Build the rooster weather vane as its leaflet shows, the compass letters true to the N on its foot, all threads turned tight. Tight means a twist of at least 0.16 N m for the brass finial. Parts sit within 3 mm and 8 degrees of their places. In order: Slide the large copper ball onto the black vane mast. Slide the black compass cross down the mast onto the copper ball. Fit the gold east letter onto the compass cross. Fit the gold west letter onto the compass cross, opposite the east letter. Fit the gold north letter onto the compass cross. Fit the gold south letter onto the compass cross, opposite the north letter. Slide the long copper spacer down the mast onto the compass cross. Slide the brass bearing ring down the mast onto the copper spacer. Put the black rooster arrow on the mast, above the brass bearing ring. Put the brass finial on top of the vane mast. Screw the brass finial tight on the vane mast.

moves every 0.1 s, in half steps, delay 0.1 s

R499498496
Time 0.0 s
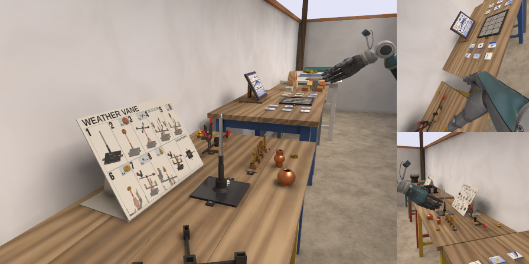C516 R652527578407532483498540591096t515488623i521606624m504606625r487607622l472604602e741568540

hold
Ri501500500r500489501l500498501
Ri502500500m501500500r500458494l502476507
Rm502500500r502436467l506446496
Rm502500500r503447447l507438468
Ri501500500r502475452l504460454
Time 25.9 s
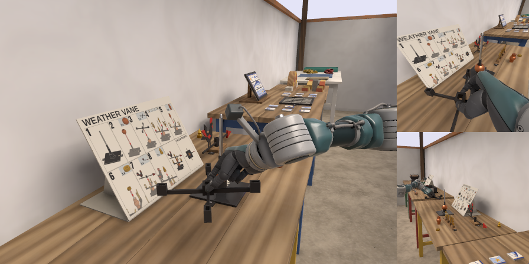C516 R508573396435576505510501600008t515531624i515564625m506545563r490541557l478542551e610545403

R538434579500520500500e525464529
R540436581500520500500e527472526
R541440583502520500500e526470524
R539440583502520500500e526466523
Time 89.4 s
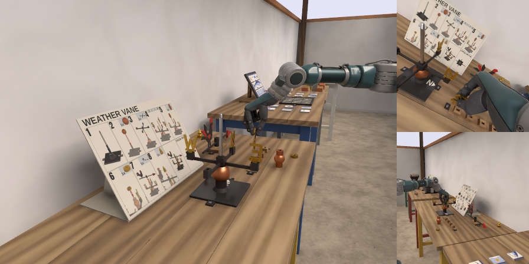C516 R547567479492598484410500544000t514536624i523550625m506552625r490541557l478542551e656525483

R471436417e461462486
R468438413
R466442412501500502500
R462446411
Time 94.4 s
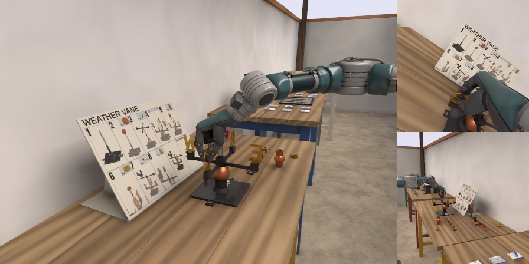C516 R505570427486599492411491544000t516538624i524552626m506553626r490543556l478542551e611521454

hold
Rt501512496i497492496m500494497
hold
hold
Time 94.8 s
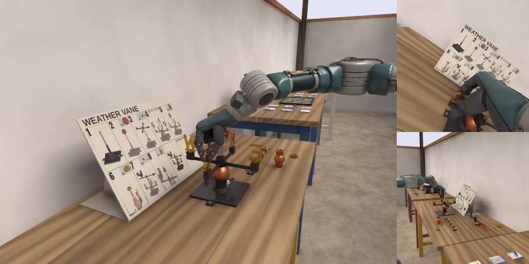C516 R505570427486599492411491544000t515538624i524552625m506553625r490543556l478542551e611521454

hold
hold
R502498499
hold
R502500499
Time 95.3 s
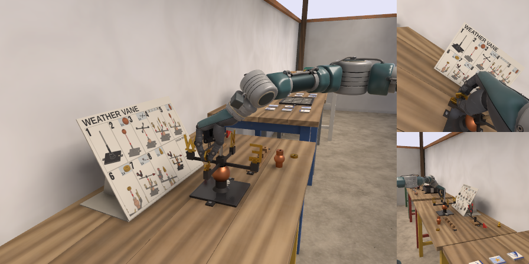C516 R505570427486599492411491544000t515538624i523552625m507553625r490543556l478542551e611521454

hold
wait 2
Rt501509497i499494498m499495498
Rt500503499i500498499m500498499
Rt500499500i500501500m500501500
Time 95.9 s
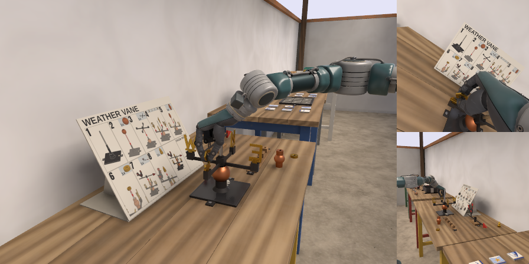C516 R506570427486599492411491544000t515538624i523552625m507553625r490543556l478542551e611521454

Rt500499500i500501500
Rt500498500i500502500m500502500
Rt500498500i500502500m500503500
Rt500494500i500507500m500507500r500499501l500499501
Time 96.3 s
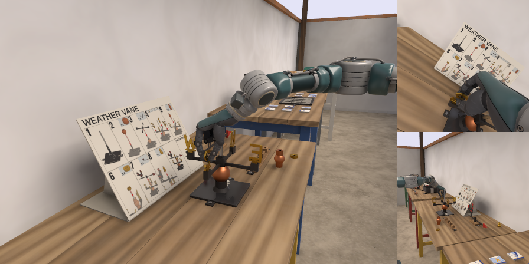C516 R506570427486599492411491544003t515536624i523554625m507554626r490543556l478542551e611521454

R501498498t500489500i500513500m500513500r500497503l500498504
Rt500484500i500517500m500517499r500498506l500499503
Rt500483500i500517500m500517499r500499504l501499506
Rt500490500i500512500m500511500r500500503l501499504
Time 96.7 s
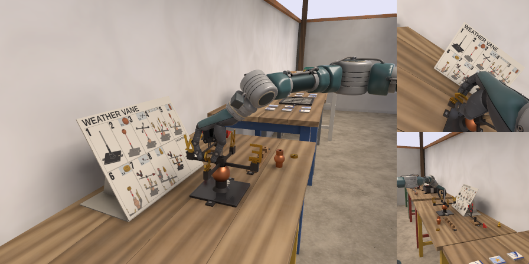C516 R506570427486599492411491544025t515526624i523566625m507567625r490540559l478540554e611521454

Rr500500502l501499504
Rr500500502l500500502
Rr500500502l500500502
Rr500500502
